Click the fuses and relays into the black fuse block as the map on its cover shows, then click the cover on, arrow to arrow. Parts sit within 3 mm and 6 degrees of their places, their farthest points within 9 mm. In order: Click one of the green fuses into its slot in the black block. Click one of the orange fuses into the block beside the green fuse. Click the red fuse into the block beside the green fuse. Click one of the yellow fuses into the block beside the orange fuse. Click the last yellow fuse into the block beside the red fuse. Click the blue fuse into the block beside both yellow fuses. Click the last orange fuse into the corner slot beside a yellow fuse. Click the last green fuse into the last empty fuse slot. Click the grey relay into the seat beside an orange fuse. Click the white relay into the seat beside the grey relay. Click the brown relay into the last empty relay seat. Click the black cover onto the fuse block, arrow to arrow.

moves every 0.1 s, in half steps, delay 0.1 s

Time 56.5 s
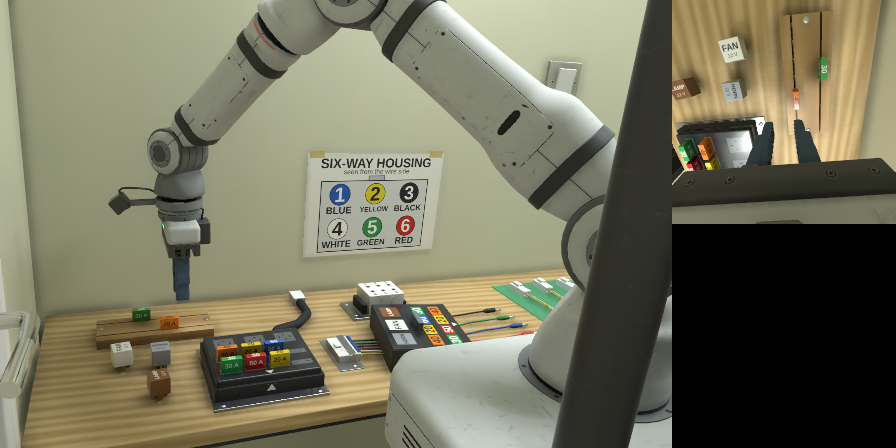C517 R440602467501600500464500593024e504485432

R487534507
R497518501
hold
hold
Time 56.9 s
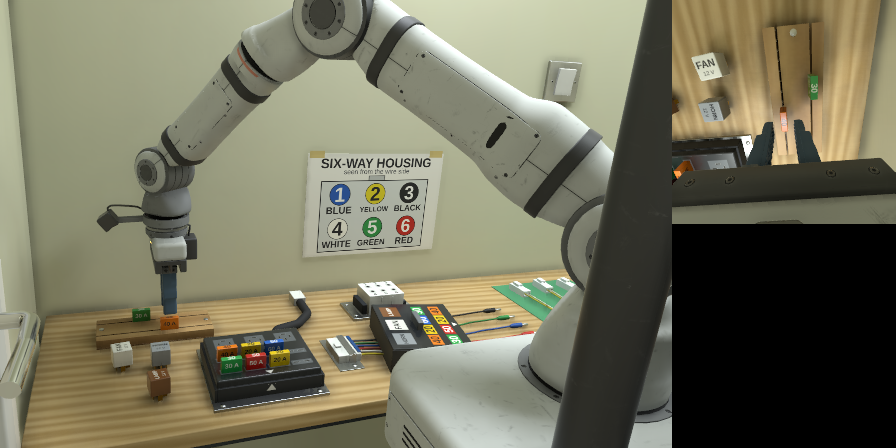C517 R436609469500600500464500593024e500493434

hold
R500506500
R500514500
R500524500
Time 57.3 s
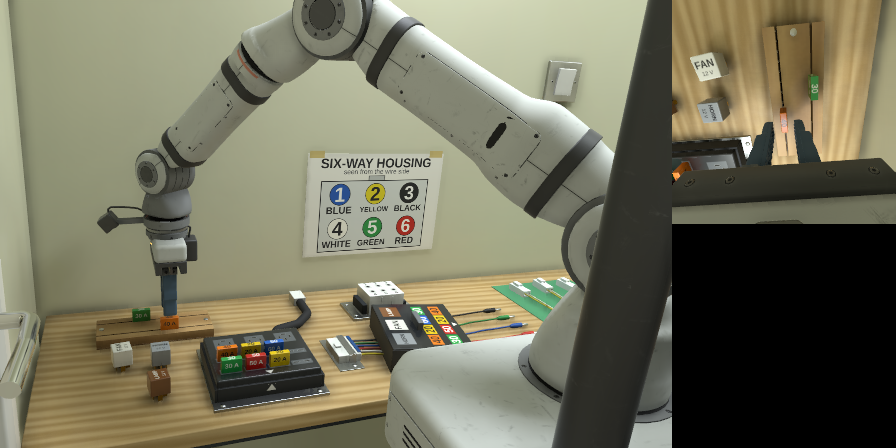C517 R436611469500600500464500593024e500493435

R500530500
R500528500
R500520500
hold
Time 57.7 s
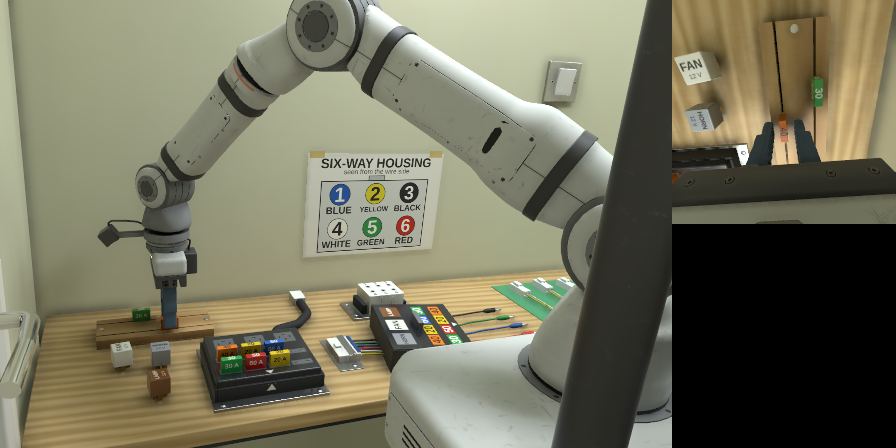C517 R436616469500600500464500593024e498496435

R500502500
hold
R500500500500500500476
hold
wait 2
